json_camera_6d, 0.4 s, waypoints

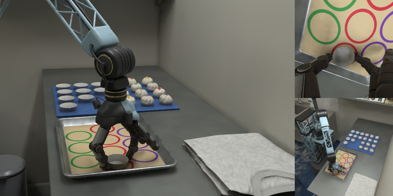R -86 168 1096, 0 95 31, 76 -20 61, 65, tips 0 -46 176, 30 118 163, 0 42 178, -30 118 163. Base. Camera 523, 3 -95 -30
{"arm": {"position": [-0.086, 0.168, 1.096], "rotation": [-0.645, -0.239, 0.726, 0.764, -0.199, 0.614], "gripper": 0.065, "thumb": [0.000, -0.046, 0.176], "index": [0.030, 0.118, 0.163], "middle": [0.000, 0.042, 0.178], "ring": [-0.030, 0.118, 0.163]}, "base": [0.000, 0.000, 0.000]}

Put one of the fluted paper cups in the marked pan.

{"arm": {"position": [-0.085, 0.166, 1.095], "rotation": [-0.645, -0.239, 0.726, 0.764, -0.199, 0.614], "gripper": 0.068, "thumb": [0.000, -0.047, 0.176], "index": [0.030, 0.117, 0.164], "middle": [0.000, 0.044, 0.178], "ring": [-0.030, 0.120, 0.162]}, "base": [0.000, 0.000, 0.000]}
